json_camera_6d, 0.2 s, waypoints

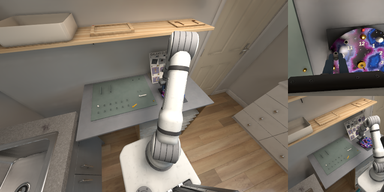R 185 -66 893, 0 64 77, 96 -22 18, 12. Base. Head -21 50. Camera 705, 0 -65 -76
{"arm": {"position": [0.185, -0.066, 0.893], "rotation": [-0.284, -0.736, 0.614, 0.959, -0.220, 0.180], "gripper": 0.012}, "base": [0.000, 0.000, 0.000], "head": [-0.372, 0.869]}

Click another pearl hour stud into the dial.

{"arm": {"position": [0.185, -0.063, 0.895], "rotation": [-0.284, -0.736, 0.614, 0.959, -0.220, 0.180], "gripper": 0.000}, "base": [0.000, 0.000, 0.000], "head": [-0.371, 0.869]}
